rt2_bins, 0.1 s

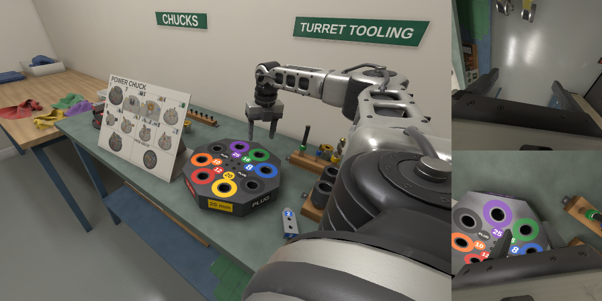R 366 -628 985, 0 0 -100, -70 -72 0, 64. L 357 188 1307, 0 0 -100, 0 100 0, 110. Base. Head -53 36. Camera 93 -70 1359, 49 -65 -58, -79 -61 0

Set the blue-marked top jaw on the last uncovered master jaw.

0 128 128 128 128 128 128 107 128 128 128 128 128 128 0 110 128 128 128 128
